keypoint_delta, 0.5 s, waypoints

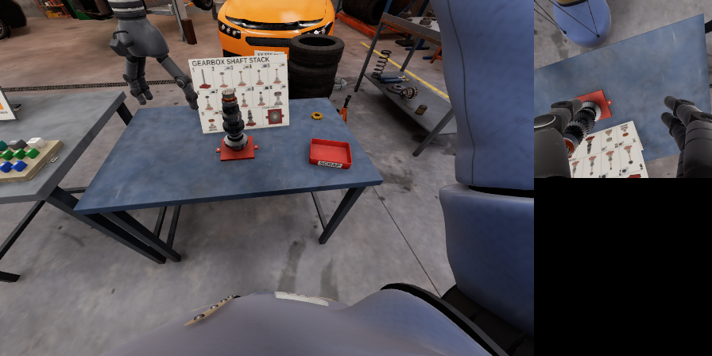R -287 252 502, -1 100 0, -97 -1 24, 135, tips 0 -80 177, 15 78 179, -15 78 179. Base. Camera 525, 0 77 63, 100 0 0

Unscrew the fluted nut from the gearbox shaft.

R605471562432502458560498551t500514500i500477499m500477499 B500500500
